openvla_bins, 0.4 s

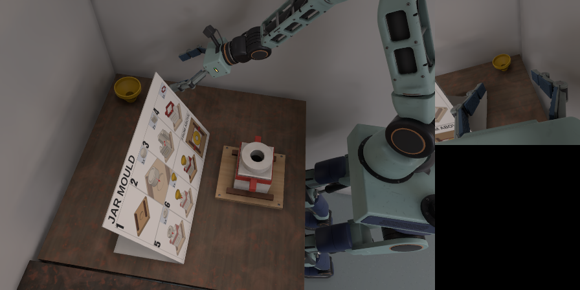R -123 -229 996, -83 15 53, 16 -86 49, 118. Base. Camera 893, 4 -51 -86

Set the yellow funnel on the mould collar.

55 136 147 124 133 145 218 128 128 128
